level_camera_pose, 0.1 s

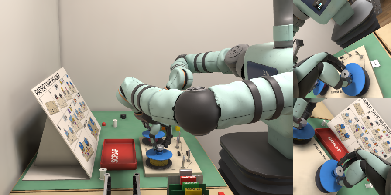R 38 363 993, -1 100 0, -97 -1 -23, 23, tips 5 22 103, 22 58 105, 3 57 103. L 53 361 824, 0 100 0, -83 0 -56, 27, tips 15 -20 104, 17 -60 105, 3 -59 105. Base. Camera 438, 1 25 97, 100 -3 0
R509591498499600500403499477023t500500500i500500500m500500500 L513590456500600500417500444027t500500500i500500500m500500500 B500500500

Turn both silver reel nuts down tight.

R509591498500600501404500473025t500499500m501500500 L513590456500600500419500441026t498500499
